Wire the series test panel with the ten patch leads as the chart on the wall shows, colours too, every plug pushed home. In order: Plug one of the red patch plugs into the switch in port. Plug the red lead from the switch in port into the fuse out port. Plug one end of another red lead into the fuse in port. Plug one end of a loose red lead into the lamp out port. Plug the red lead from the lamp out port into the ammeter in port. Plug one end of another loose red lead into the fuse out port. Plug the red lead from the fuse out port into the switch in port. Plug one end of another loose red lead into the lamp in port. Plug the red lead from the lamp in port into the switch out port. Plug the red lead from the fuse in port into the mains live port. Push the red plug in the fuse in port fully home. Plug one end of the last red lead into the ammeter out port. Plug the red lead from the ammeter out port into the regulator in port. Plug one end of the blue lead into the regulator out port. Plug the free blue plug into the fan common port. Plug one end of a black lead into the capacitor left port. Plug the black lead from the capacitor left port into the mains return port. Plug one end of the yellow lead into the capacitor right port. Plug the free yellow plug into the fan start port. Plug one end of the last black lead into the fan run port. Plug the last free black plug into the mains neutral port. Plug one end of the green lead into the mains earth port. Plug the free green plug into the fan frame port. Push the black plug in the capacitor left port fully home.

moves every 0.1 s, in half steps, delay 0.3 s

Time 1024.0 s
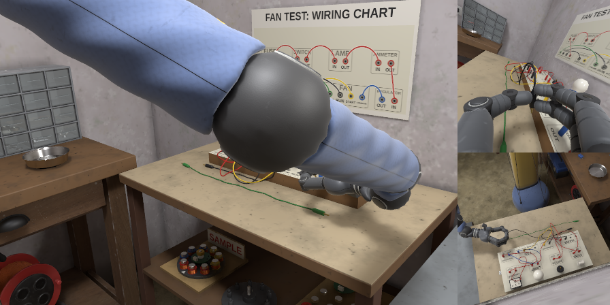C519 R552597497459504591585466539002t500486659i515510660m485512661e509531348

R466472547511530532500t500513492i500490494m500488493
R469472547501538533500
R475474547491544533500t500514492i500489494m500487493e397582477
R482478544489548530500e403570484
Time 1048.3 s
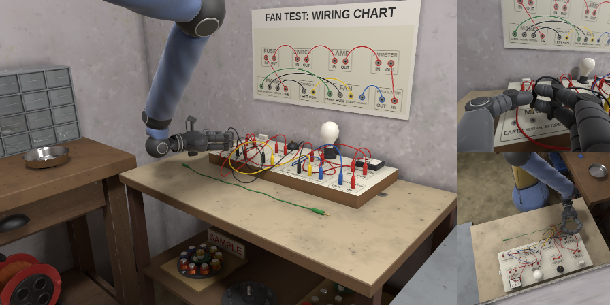C519 R497603583582508557557501418002t500487659i515511660m485512661e485498482

hold
hold
hold
hold
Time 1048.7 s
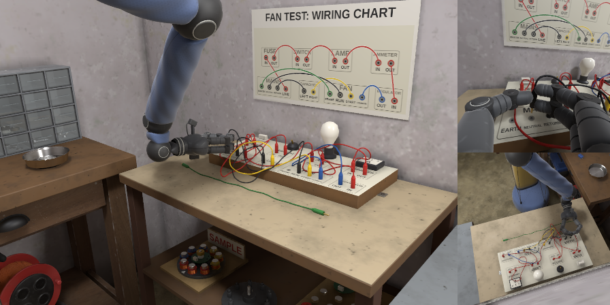C519 R497604583582508557557500418002t500487659i515511660m485512661e484499483

R494500500496500498500
R494502500493500495500
R493504501493500495500
R493504501495502497500
R494506500496502498500
R499508498
R500506500
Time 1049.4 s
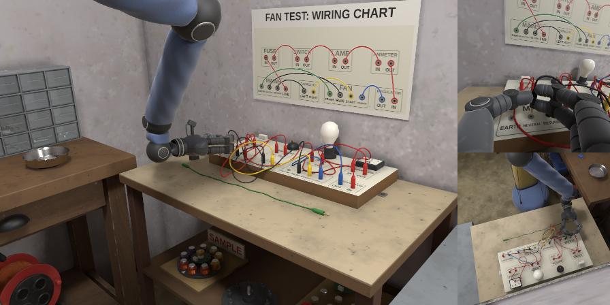C519 R497605583582508556557495418002t500487659i515511660m485512661e483501483

R501504502
R501502502
R501502502
hold
